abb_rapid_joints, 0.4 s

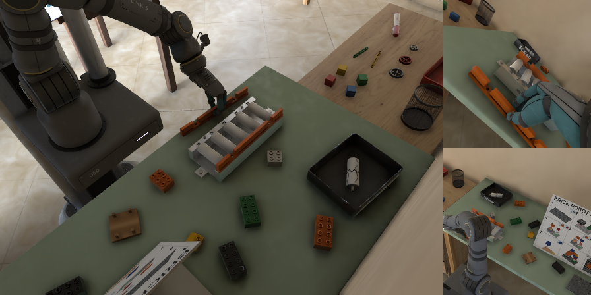R joints 6 12 71 130 -65 51 112, 307 271 22, -1 0 -100, 100 -6 -1, 4, tips 13 31 105, 17 47 105, 3 47 106. Torso joints 424. Base. Camera 756 -143 658, -44 41 -80, 73 68 -5
MoveAbsJ [6.2,12.2,70.7,130.1,-65.0,50.5,112.0], vmax, fine, tool0;
g_MoveTo 3.9;
Set_thumb [12.9,30.7,104.7];
Set_index [17.4,47.5,105.2];
Set_middle [3.2,46.9,106.0];
Set_torso [424.5];
Set_base [0.0,0.0,0.0];

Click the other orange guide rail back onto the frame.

MoveAbsJ [13.2,3.5,75.9,128.7,-53.5,47.4,102.1], vmax, fine, tool0;
g_MoveTo 0.0;
Set_thumb [13.9,42.7,100.7];
Set_index [16.8,40.3,102.6];
Set_middle [3.2,41.9,104.0];
Set_base [0.2,-0.1,0.0];
